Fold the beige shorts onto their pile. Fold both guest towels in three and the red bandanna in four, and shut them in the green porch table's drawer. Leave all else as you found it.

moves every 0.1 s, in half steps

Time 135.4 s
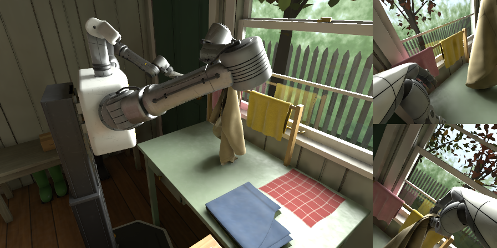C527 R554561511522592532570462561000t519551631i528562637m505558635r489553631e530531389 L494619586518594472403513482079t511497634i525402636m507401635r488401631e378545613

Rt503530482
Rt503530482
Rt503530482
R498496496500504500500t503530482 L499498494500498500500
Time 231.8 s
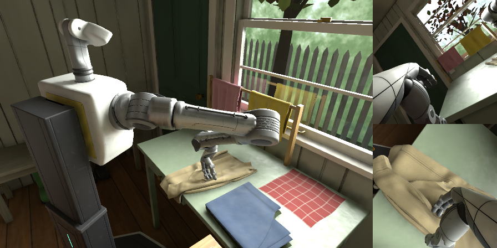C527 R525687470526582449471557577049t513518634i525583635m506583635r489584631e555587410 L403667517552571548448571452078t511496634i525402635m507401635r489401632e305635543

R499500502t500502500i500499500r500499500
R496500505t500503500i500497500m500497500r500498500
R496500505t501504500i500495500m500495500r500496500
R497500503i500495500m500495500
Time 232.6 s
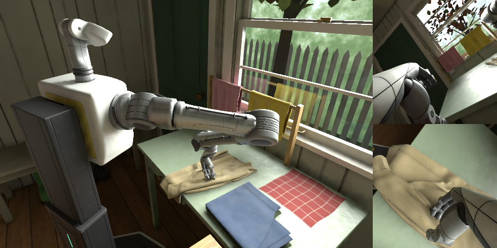C527 R524688472526582449471557577027t515530634i525573635m506573635r489573632e555588412 L403667517552571548448571452078t511496634i525402635m507401635r489401632e305635543

R497500503t500501500i500497500m500497500r500497500
R497500503t500501501i500497501m500496501r500495500
R497502503i500495500m500495500
R497502503t501504500i500495500m500495500r500495500
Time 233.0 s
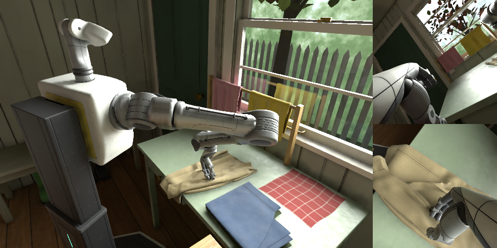C527 R524689473526582449471557577023t515531634i525570636m506570636r489569632e555589412 L403667517552571548448571452078t511496634i525402635m507401635r489401632e305635543

R497500503t501504500i500494500m500495500r500494500
R497500503t501504500i500495500m500495500
R497500503t501504500i500494500m500495500r500494500
R496500502t501504500i500494500m500495500r500494500
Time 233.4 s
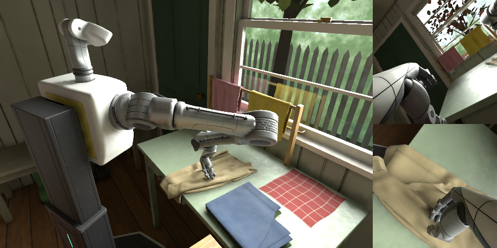C527 R524689474526582449471557577010t516536634i525562636m506563635r489561632e555589413 L403667517552571548448571452078t511496634i525402635m507401635r489401632e305635543

R496500502t501504500i500494500m500495500r500494500
Rt501504500i500493499m500495499r500494500
Rt501504500i500494499m500494500r500494500
Rt501504500i500495499m500495500
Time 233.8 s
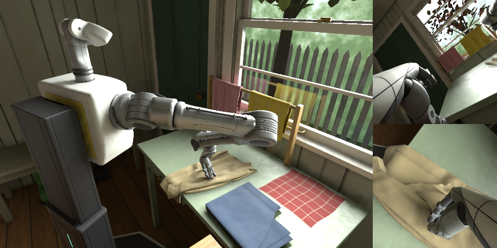C527 R523690474526582449471557577000t517541634i525554635m506556635r489553632e555590414 L403667517552571548448571452078t511496634i525402635m507401635r489401632e305635543

Rt501504500m500495500
Rt501505500m500496500
Rt501506500
Rt501507499
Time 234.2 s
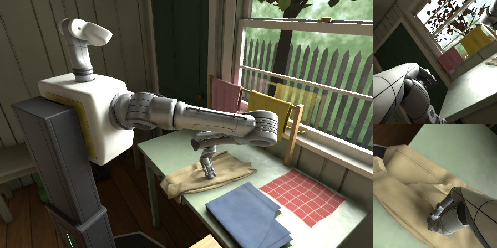C527 R523690474526582449471557577000t517543635i526553636m506552636r489551632e555590414 L403667517552571548448571452078t511496634i525402635m507401635r489401632e305635543

Rt501509497i498496498m500497498
Rt501503499i499500500m500502499r500504500
Ri499501500
hold
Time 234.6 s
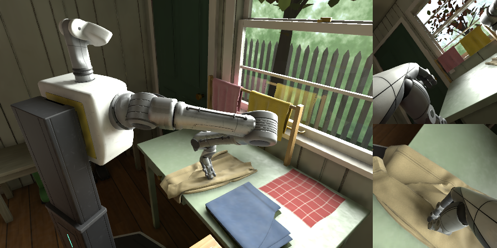C527 R523690474526582449471557577000t517544635i525556636m507554636r489554632e555590414 L403667517552571548448571452078t511496634i525402635m507401635r489401632e305635543

Ri500499499
Rt500503499i500498499
hold
Rt500503499
Rt500503499
Ri499497499
Rt500503499
Rm500499499
Rt500504499
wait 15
R500496500506510499500
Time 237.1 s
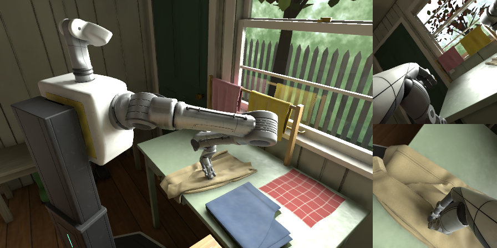C527 R523690474526582449471557577000t518545635i525556636m507555635r489555632e555590414 L403667517552571548448571452078t511496634i525402635m507401635r489401632e305635543

R503492500510522501500t500502499i499498499
R504488498513526503500t500498500i500502500m500503500r500504500
R501488498513526503500t500499500i500501500m500502500r500502500
R503486500514526502500t499496500i500503500m500505500r500504500
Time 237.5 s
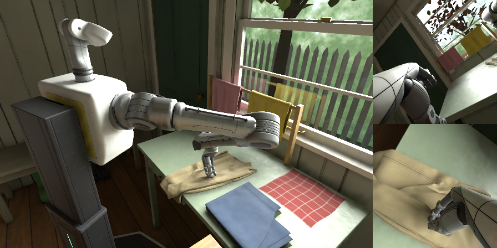C527 R524688474516587452484550585000t517544635i525557636m507557635r489558632e554588408 L403667517552571548448571452078t511496634i525402635m507401635r489401632e305635543

R503486500514526502500t500499500i500501500m500501500r500501500
R503486500513526503500t499496500i500504500m500504500r500504500
R501486498513524503500t500499500i500501500m500501500r500501500
R503484497514524502500t499496500i500504500m500504501r500504500
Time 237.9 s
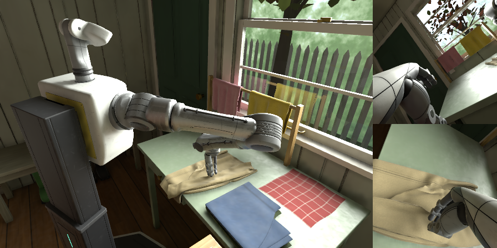C527 R524685475506591459501541591003t517541635i525560636m507560635r489561632e553586401 L403667517552571548448571452078t511496634i525402635m507401635r489401632e305635543

R504486498514526502500t500499500i500501500m500501501r500501500
R503488500513526503500t499496500i500504500m500504500r500504500
R503488500513526503500t500500499i500501500m500500499r500501500
R503488500514526502500t500497500i500503500m500503500r500503500
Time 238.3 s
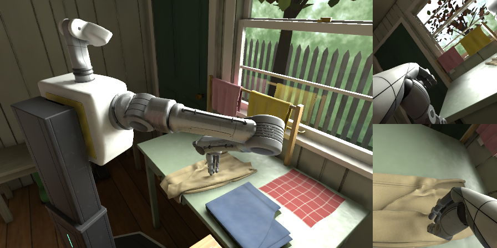C527 R525683475497595469518532593009t516538635i525563636m507563635r489564632e551585395 L403667517552571548448571452078t511496634i525402635m507401635r489401632e305635543

R503492497514526502500t500499500i500501500m500501500r500501500
R500498497511526499500t499496500i500504500m500504500r500504500
R501500498509526495500t500499500i500501500m500501500r500501500
R503502500508526494500t499496500i500503500m500504500r500503500e495518493
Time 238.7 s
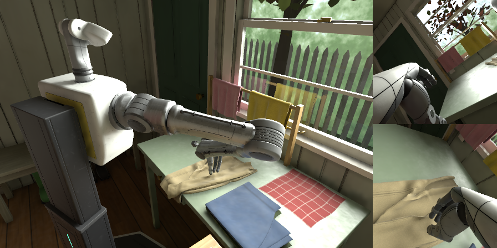C527 R525682475492597478537523590015t516535634i525566636m507566635r489567632e550586390 L403667517552571548448571452078t511496634i525402635m507401635r489401632e305635543

R502504501508526494500t500499500i500501500m500501500r500501500
R500504500508524494500t499496500i500504500m500504500r500504500
R501504498508526494500t500499500i500501500m500501500r500501500
R501506498509526492500t499496500i500504500m500504500r500504500
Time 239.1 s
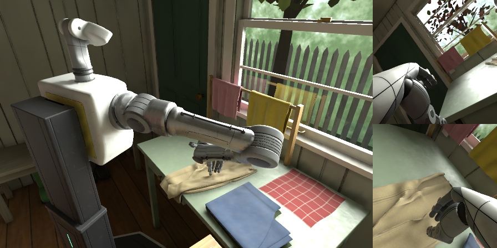C527 R526683476493599486555516582021t516532634i525569636m507569635r489570632e548591388 L403667517552571548448571452078t511496634i525402635m507401635r489401632e305635543

R501506498509526492500t500499500i500501500m500501500r500501500
R501506498508526494500t499496500i500504500m500504500r500504500
R500506500508526494500t500499500i500501500m500501500r500501500e495532506
R500508500508526494500t499496500i500504500m500504500r500504500
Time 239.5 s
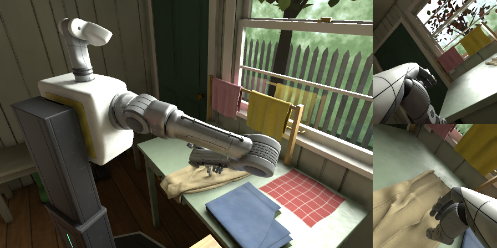C527 R527685476495600493571508570027t515529634i525572636m507572635r489573632e547598388 L403667517552571548448571452078t511496634i525402635m507401635r489401632e305635543

R498508499508526494500t500499500i500501500m500501500r500500499
R500506497506526492500t499496500i500503500m500503500r500503500
R498508499506524492500t499494500i500506500m500506500r500506500
R497512500504514495500t499491500i500509500m500509500r500510500
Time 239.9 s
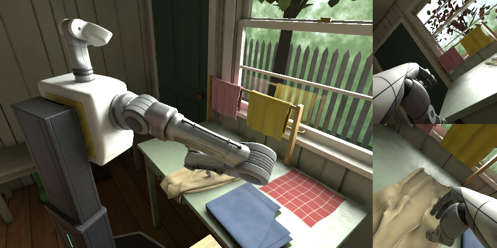C527 R527686477499600499583501556035t514525635i525576636m507576635r489577632e545606388 L403667517552571548448571452078t511496634i525402635m507401635r489401632e305635543

R497514500t498490500i500510500m500510500r500511500
R498516499t498489500i500511500m500510500r500511500
R500518497500500500500t498489500i500511500m500511500r500510500
R497518497t498490499i500510500m500510500r500509500
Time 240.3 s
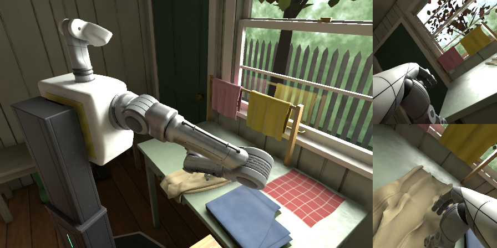C527 R527690477500600500584500554059t512514635i525588636m507588635r489589632e544610388 L403667517552571548448571452078t511496634i525402635m507401635r489401632e305635543

R497518497
R498516499
R498510499t500499500
R498504499
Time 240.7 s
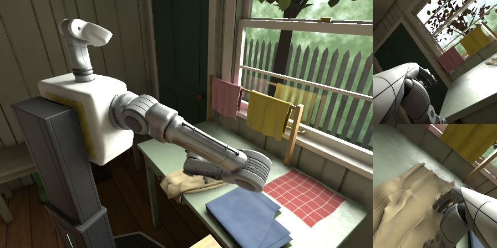C527 R527694477500600500584500554074t511506634i525596636m507596635r489596632e543612389 L403667517552571548448571452078t511496634i525402635m507401635r489401632e305635543

hold
hold
R500502500
R500504500t500502500i500499500m500498500r500499500
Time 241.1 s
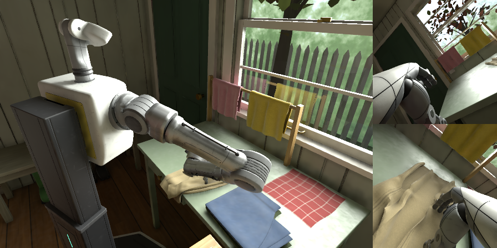C527 R527694477500600500584500554074t511506634i525596636m507596635r489596632e543612389 L403667517552571548448571452078t511496634i525402635m507401635r489401632e305635543

Ri500501500m500499500r500497500
Rt501511500i499495500m500497500r500495500
Rt501521499i499489500m500494500
Rt502530496i499483499m500490499r500496500
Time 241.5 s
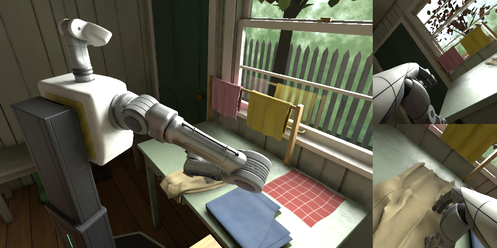C527 R527694477500600500584500554054t514520634i524589636m507592635r489592631e543612389 L403667517552571548448571452078t511496634i525402635m507401635r489401632e305635543

Rt502527495i499483498m500488499r500494500
Rt500515496m500490499r500494500
Rt498500500i500498500m500496500r500497500
Rt496484503i501507501m500503500r500501500
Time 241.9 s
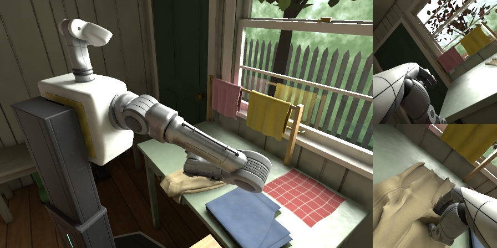C527 R527695477500600500584500554028t516536631i524577634m507582634r489586632e543612389 L403667517552571548448571452078t511496634i525402635m507401635r489401632e305635543

Rt496477504i501512501m500506501r500503500
Rt496479502i501511501m500506501
Rt497485501i501508500m500505501
R498500499t498490500i501505500
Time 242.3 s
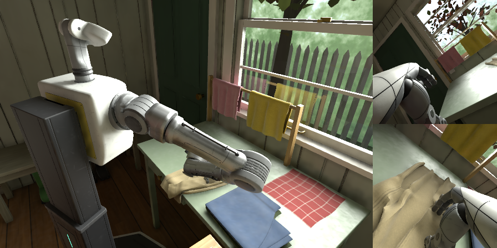C527 R527694477500600500584500554058t513514634i525588635m507587635r489589632e543612389 L403667517552571548448571452078t511496634i525402635m507401635r489401632e305635543

Rt499493500m500503501
Rt500501500i500499500m500499500r500498500
Rt500507500i499497500r500496500
Rt502522497i499489499m500495499r500495500
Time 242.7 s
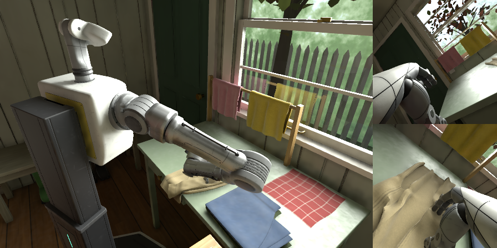C527 R527694477500600500584500554058t513514634i525588635m507587635r489586632e543612389 L403667517552571548448571452078t511496634i525402635m507401635r489401632e305635543

Rt503536492i499481497m500490498
Rt503538489i499478496m499486498r500495500
Rt501522493m499488498r500493500
Rt498505499i499493499m500493499r500492500
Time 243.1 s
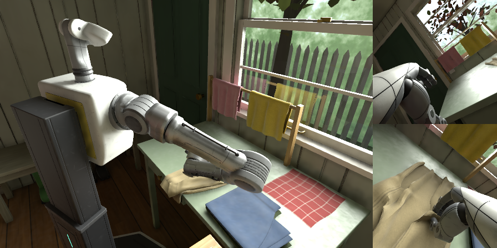C527 R527695477500600500584500554004t519550626i524567632m506573633r489579632e543613389 L403667517552571548448571452078t511496634i525402635m507401635r489401632e305635543

Rt496493504i500501501m500499501r500496500
Rt495482506i501508502m500505502r500501500
Rt495476506i501513503m500508502r500504500
Rt496480504i501511502r500504500
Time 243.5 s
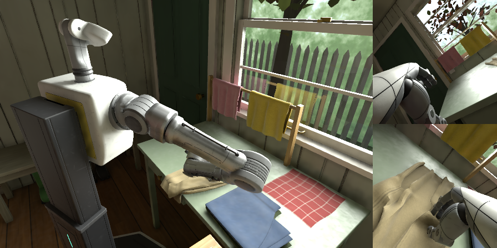C527 R527695477500600500584500554026t516533632i524574634m506576634r489578632e543612389 L403667517552571548448571452078t511496634i525402635m507401635r489401632e305635543

Rt498486502i501508501m501506501
Rt498491501i500505501
Ri500504501
Rt500500501i500500501m500500501r500498500
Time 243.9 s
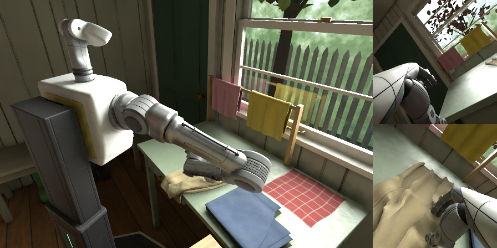C527 R527694477500600500584500554046t513519634i525581636m507581635r489581632e543612389 L403667517552571548448571452078t511496634i525402635m507401635r489401632e305635543

Rt500505499i500498499r500496500
Rt501515497i500492498m500497499r500495500
Rt502524494i499487497m500494498r500496500
Rt502526493i499486497m499492498
